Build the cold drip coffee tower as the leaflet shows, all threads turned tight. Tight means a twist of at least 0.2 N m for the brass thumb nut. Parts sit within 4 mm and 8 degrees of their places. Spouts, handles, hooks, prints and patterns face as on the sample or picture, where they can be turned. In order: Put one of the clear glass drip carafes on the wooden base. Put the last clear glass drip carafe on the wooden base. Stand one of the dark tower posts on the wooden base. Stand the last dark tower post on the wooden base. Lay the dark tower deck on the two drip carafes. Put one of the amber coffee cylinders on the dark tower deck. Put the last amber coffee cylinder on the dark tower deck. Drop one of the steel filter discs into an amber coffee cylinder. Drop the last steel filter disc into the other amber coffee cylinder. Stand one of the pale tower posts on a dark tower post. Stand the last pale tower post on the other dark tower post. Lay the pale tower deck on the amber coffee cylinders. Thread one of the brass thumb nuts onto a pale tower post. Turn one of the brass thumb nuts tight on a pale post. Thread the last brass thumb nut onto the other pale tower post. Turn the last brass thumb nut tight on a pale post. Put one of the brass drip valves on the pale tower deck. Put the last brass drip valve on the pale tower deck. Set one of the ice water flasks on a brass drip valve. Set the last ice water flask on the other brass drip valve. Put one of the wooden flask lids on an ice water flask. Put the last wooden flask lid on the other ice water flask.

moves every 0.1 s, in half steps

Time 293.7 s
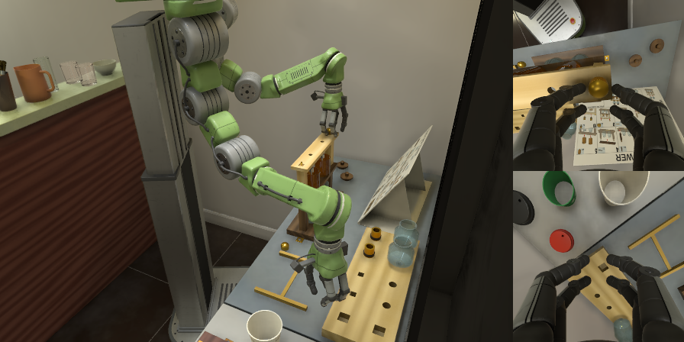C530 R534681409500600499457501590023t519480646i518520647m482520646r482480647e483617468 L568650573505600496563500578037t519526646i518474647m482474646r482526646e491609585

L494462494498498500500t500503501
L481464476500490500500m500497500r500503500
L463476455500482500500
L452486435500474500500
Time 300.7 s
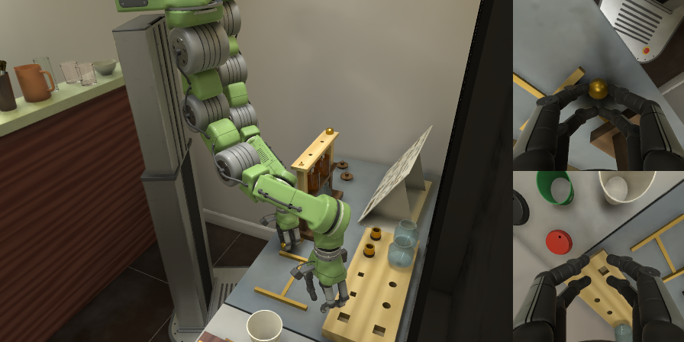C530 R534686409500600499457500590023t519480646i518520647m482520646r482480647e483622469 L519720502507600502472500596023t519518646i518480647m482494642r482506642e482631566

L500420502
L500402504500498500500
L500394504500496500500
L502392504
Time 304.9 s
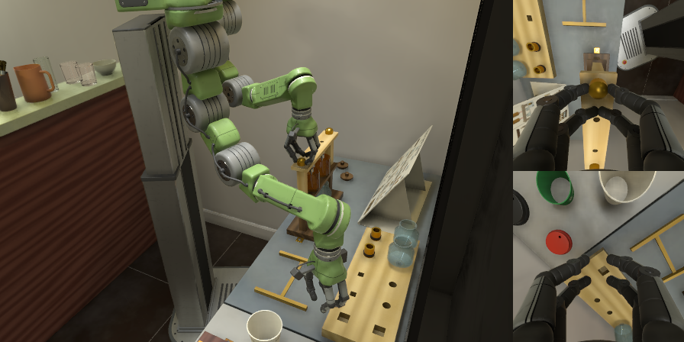C530 R534686409500600499457501590023t519480646i518520647m482520646r482480647e483622469 L533650523504600506412500548023t519519647i518480646m482494642r482506642e482608575

L498482502
hold
hold
hold
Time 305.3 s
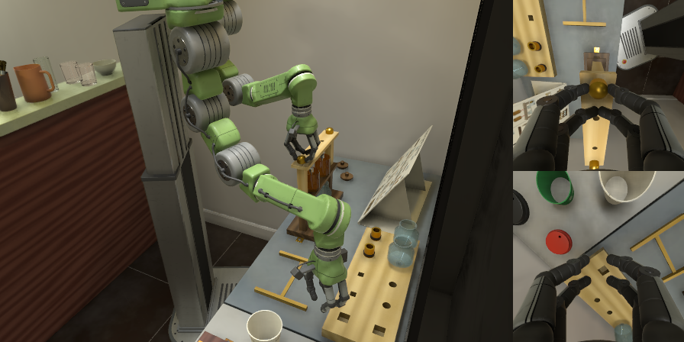C530 R534686409500600499457501590023t519480646i518520647m482520646r482480647e483622469 L533647523504600506412500548023t519519647i518480647m482494642r482506642e482607575

L498496502502500502500
L500494502504500504500
L500494502504500504500
hold
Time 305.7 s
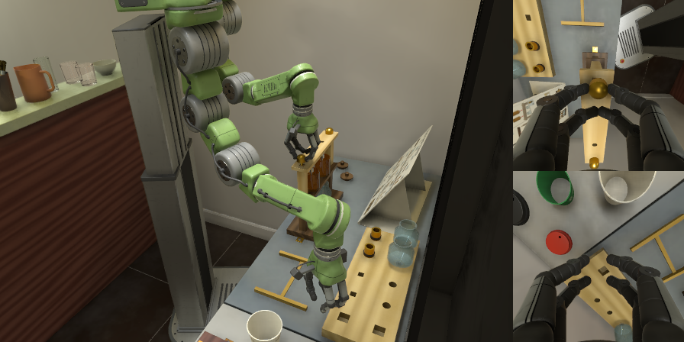C530 R534686409500600499457501590023t519480646i518520647m482520646r482480647e483622468 L533647523501600509412497548023t519519647i518480647m482494642r482506642e483605574

hold
hold
hold
L500502502
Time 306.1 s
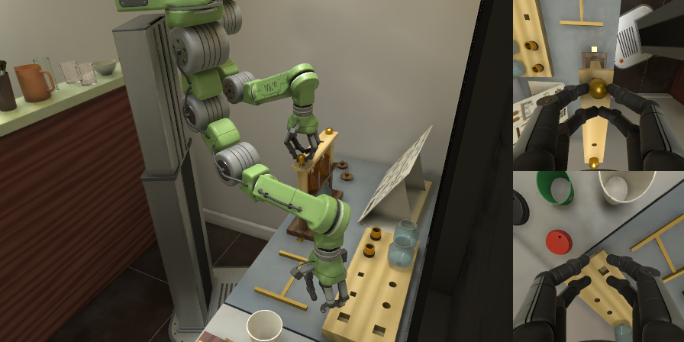C530 R534686409500600499457501590023t519480646i518520647m482520646r482480647e483622469 L533647523501600509412497548023t519519647i518480647m482494642r482506642e483605574

L502506500
L500508500e500498500
Re500498500 L498508502e498494502
L498506502
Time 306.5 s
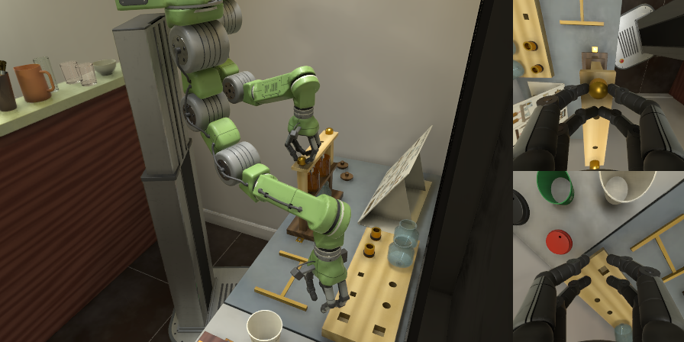C530 R534686409500600499457501590023t519480646i518520647m482520646r482480647e483621468 L534649523501600509412497548023t519519647i518480647m482494642r482506642e483604574

L498508504
L498506502
L498506502
L498504502
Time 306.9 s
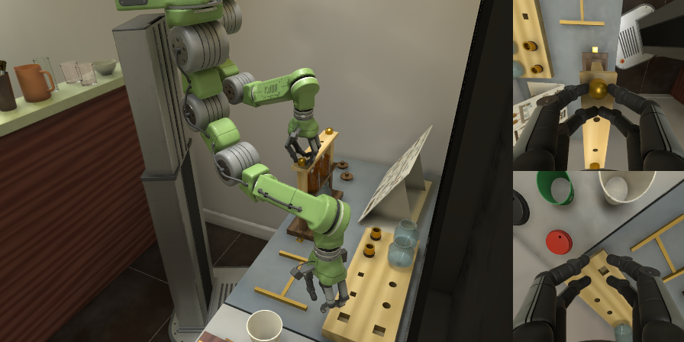C530 R534686409500600499457501590023t519480646i518520647m482520646r482480647e483621469 L534650523501600508412497548022t519519647i518480646m482494642r482506642e483605574

hold
hold
L498492504
L498482504
L498482502
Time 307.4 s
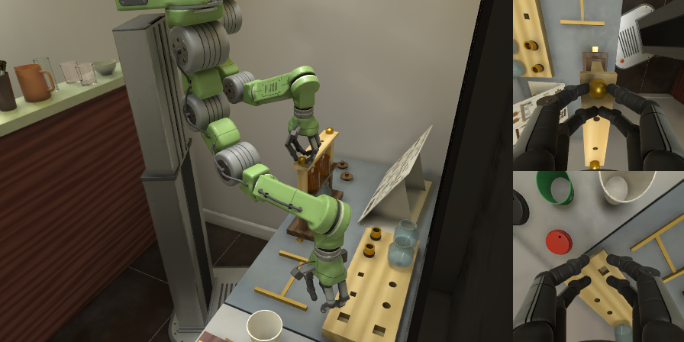C530 R534686409500600499457500590023t519480646i518520647m482520646r482480647e483621468 L534648523501600509412497548023t519519647i518480646m482494642r482506642e483605574

hold
hold
hold
L498494502502500502500
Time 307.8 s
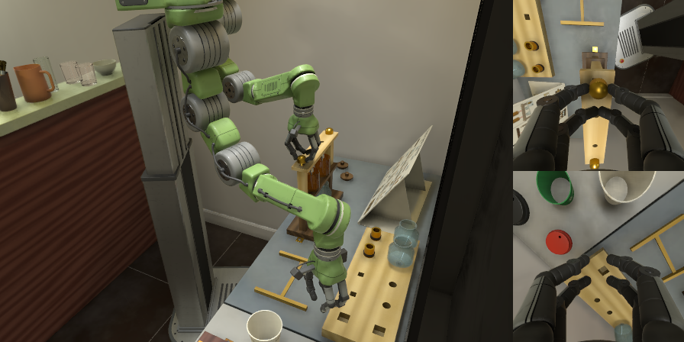C530 R534686409500600499457501590023t519480646i518520647m482520646r482480647e483621469 L533647523501600509412497548023t519519647i518480646m482494642r482506642e483604574

L498494504504500502500
L498496504504500502500
hold
hold
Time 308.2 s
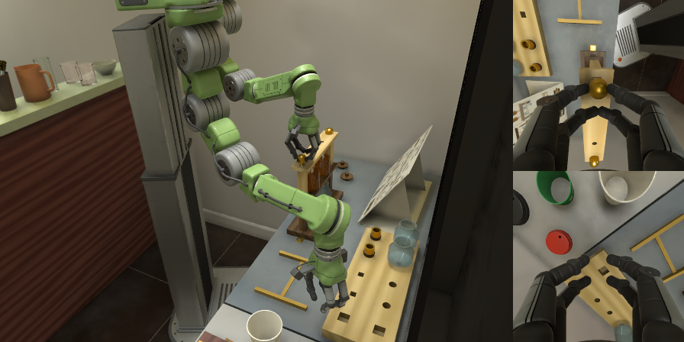C530 R534686409500600499457501590023t519480646i518520647m482520646r482480647e483621469 L533647523500599511412494548023t519519647i518480646m482494642r482506642e484602573

hold
L498500502498500498500
L498504502496500496500
L498506502496500494500
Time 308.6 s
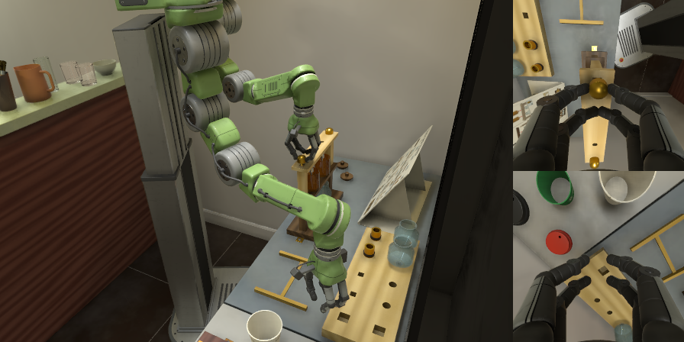C530 R534686409500600499457501590023t519480646i518520647m482520646r482480647e483621469 L534647523502600509412497548023t519519647i518480646m482494642r482506642e483603573

L498506502
L498508502
L498510502
L498512504
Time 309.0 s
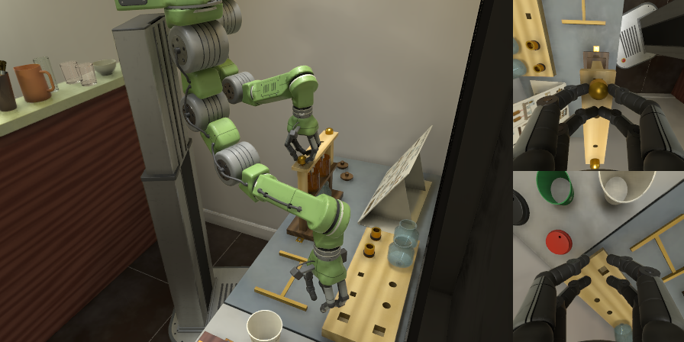C530 R533686409500600499457501590023t519480646i518520647m482520646r482480647e483621468 L534648523503600508412499548022t519519647i518480646m482494642r482506642e483605574

L498498502500500500500
hold
hold
hold
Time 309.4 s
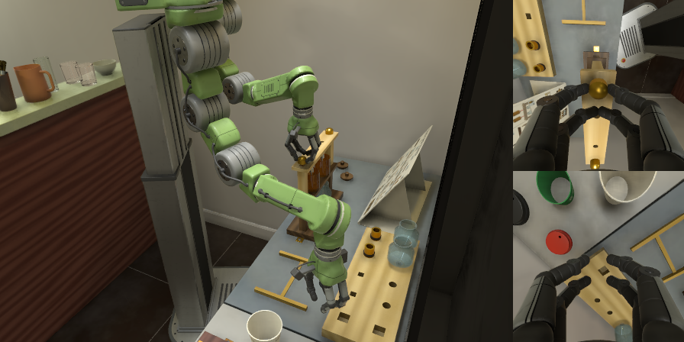C530 R534686409500600500457500590023t519480646i518520647m482520646r482480647e483621468 L534648523503600509412499548023t519519647i518480647m482494642r482506642e483605574

hold
hold
L498496504
L498494504
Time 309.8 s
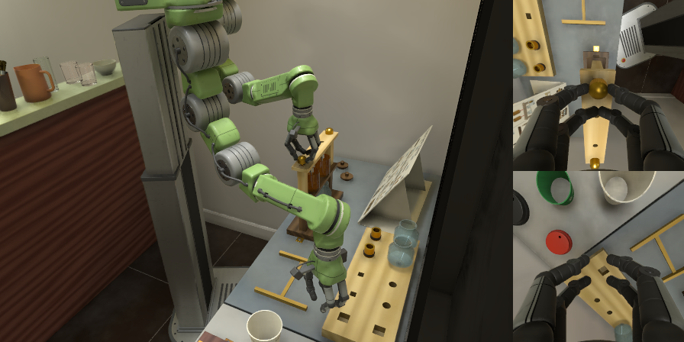C530 R534686409500600499457501590023t519480646i518520647m482520646r482480647e483621469 L534648523503600509412499548023t519519647i518480647m482494642r482506642e483605574

hold
hold
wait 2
L498498500
L498500500
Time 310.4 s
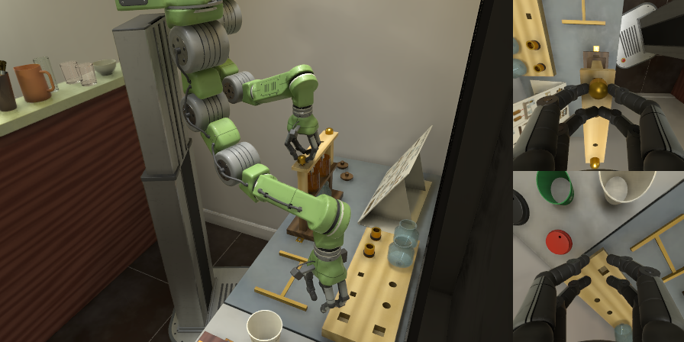C530 R534686409500600499457501590023t519480646i518520647m482520646r482480647e483621469 L534647523503600509412499548023t519519647i518480647m482494642r482506642e483605574

L498504502
L498506502
L498508502
L498508502
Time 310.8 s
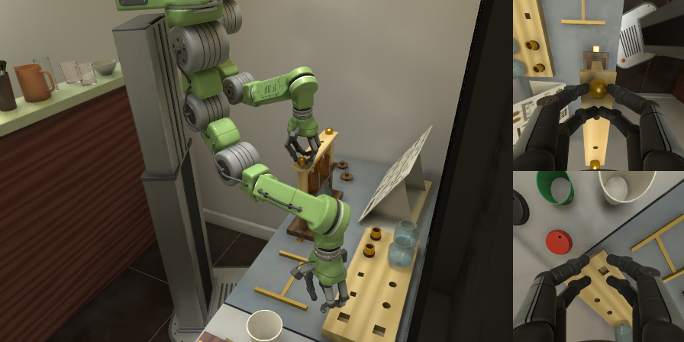C530 R534686409500600499457501590023t519480646i518520647m482520646r482480647e483621469 L534649523503600509412499548022t519519647i518480647m482494642r482506642e483606574

L498508502
L498506504
hold
hold
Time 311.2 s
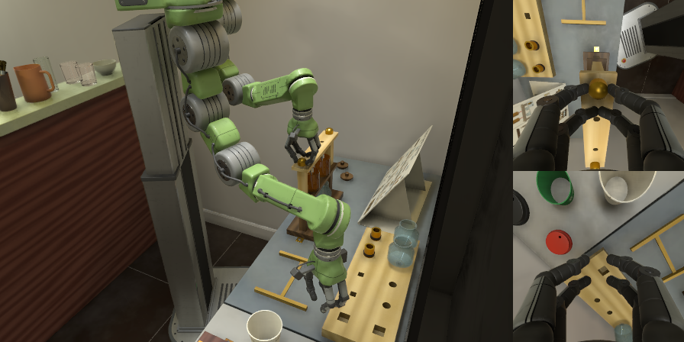C530 R534686409500600499457501590023t519480646i518520647m482520646r482480647e483621469 L534650523503600508412499548022t519519647i518480646m482494642r482506642e483606574

L498490504
L498482504
L498484502
L496492500500500502500
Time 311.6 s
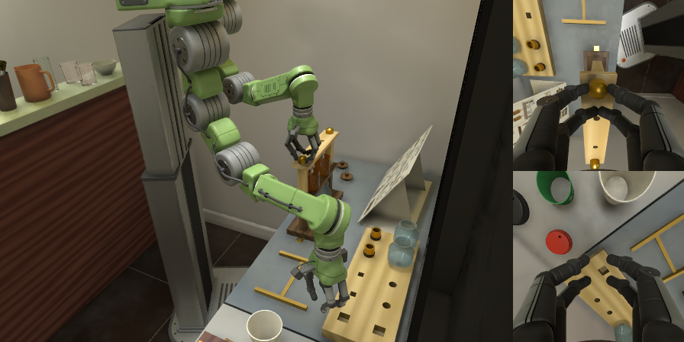C530 R534686410500600499457501590023t519480646i518520647m482520646r482480647e483621469 L534648523503600509412499548023t519519647i518480647m482494642r482506642e483605574

hold
hold
hold
hold
